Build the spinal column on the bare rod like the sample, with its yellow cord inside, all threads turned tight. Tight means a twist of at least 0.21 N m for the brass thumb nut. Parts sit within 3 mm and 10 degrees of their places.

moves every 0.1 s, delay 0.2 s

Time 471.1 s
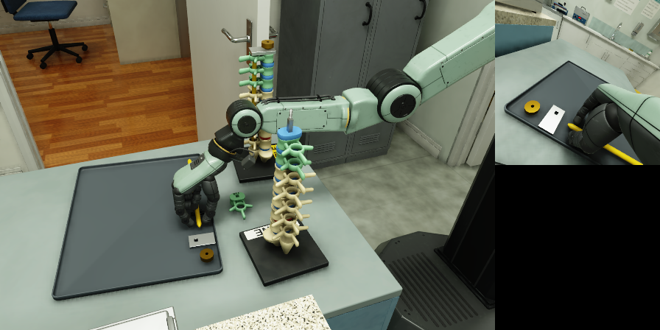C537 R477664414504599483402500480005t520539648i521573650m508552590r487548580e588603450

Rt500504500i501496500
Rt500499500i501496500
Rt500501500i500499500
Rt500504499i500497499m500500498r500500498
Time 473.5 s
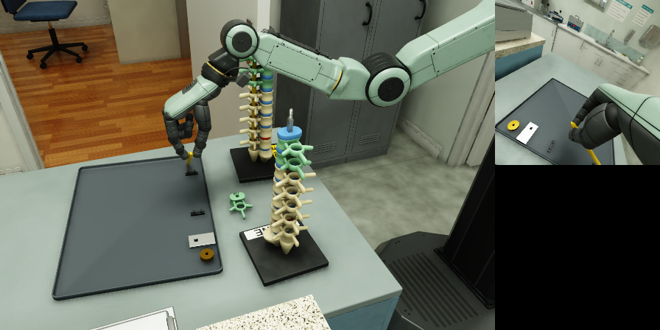C537 R474621431503599483402500480000t519543649i522569650m508553583r487549574e582594458

R494471532
R496471531
R502467517
R509465501
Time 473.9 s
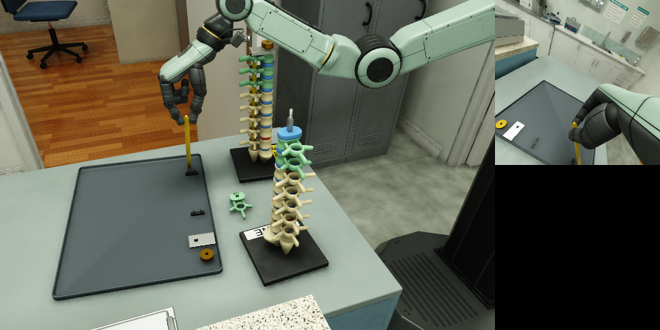C537 R471608445503599483402500480000t519543649i522569650m508553583r487549574e577586465

R510472493
R508481493
R504490496
hold
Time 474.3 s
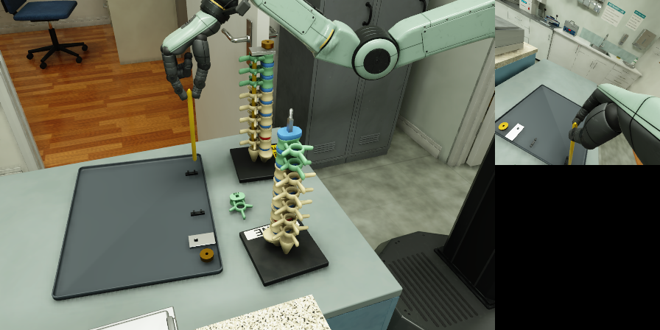C537 R475596444503599483402500480000t519543649i522569650m508553583r487549574e576583465

hold
hold
R500498499
R500494500e500494500
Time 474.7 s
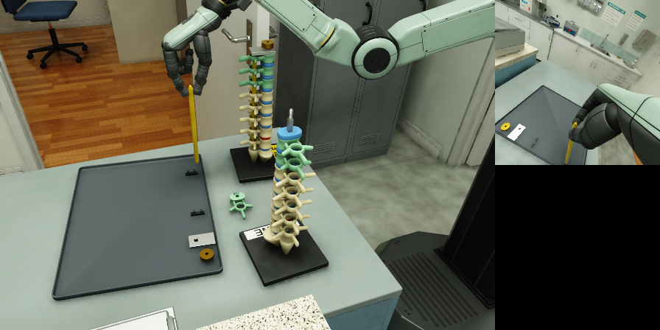C537 R475595444504599483402500480000t519543649i522569650m508553583r487549574e576583464

R500489500e500489500
R501484500e501485500
R501481500e501482500
R500478500e500479500
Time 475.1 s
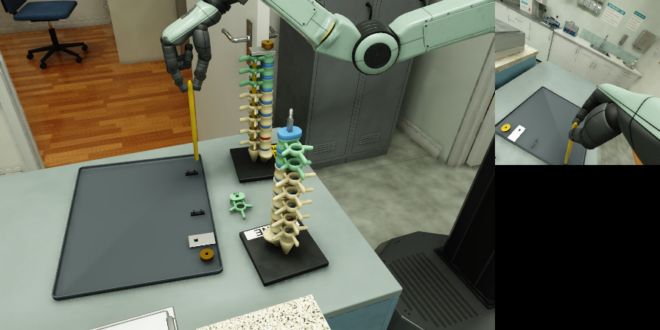C537 R475591444504599483402500480000t519543649i522569650m508553583r487549574e576580464

R500475500e499477500
R500475500e499477500
R500479500e500480500
R500481500e500481500
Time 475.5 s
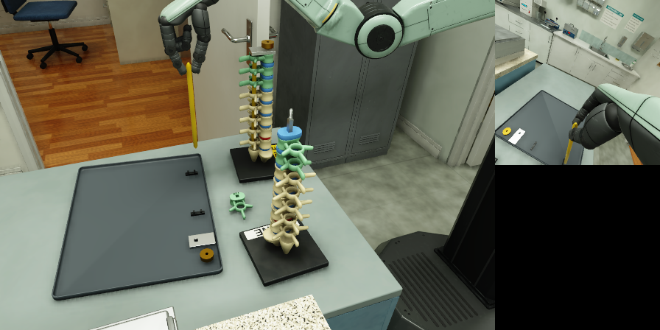C537 R475581444504599483402500480000t519543649i522569650m508553583r487549574e576571464

R500482500e500482500
R500483500e500483500
R500483500e500483500
R500483500e501483500
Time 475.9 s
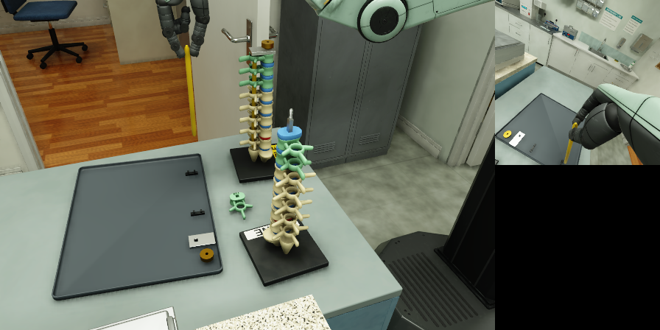C537 R475571444504599483402500480000t519543649i522569650m508553583r487549574e576560464

R501481500e501482500
R501481500e501481500
R500480500e500480500
R500480500t502504499e500480500
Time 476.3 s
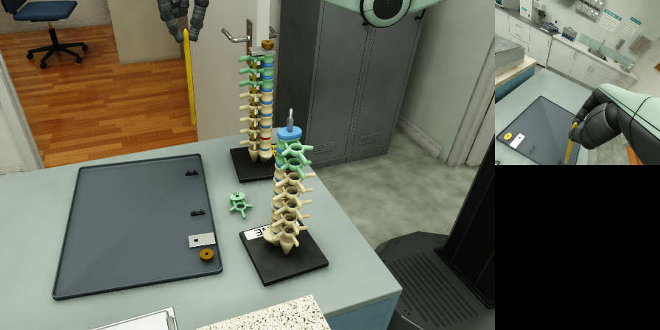C537 R476563444504599483402500480000t519543649i522569650m508553583r487549574e576552464

R500479500e500480500
R500480500e500480500
R500480500e500480500
R500481500e500481500
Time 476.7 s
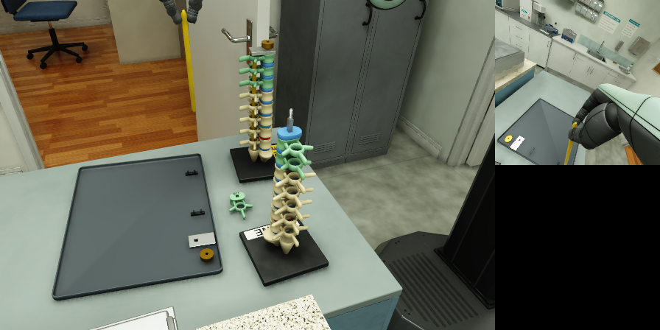C537 R475555444504599483402500480000t520543649i522569650m508553583r487549574e576545464

R500482499e500482500
R500482499e500482500
R500481500e500482500
R500482500e500483501
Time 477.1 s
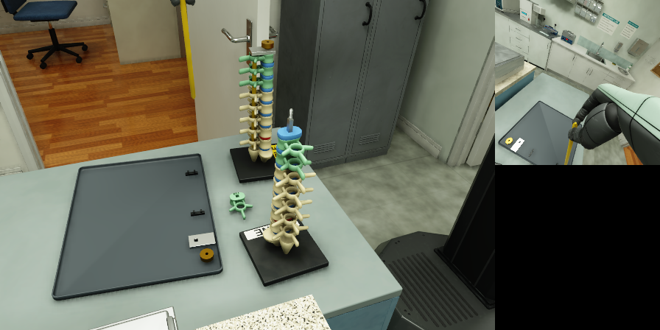C537 R475545444504599483402500480000t520543649i522569650m508553583r487549574e576534464

R500483500e500484501
R500485500e501485500
R501484500e501484500
R501482500e501482500
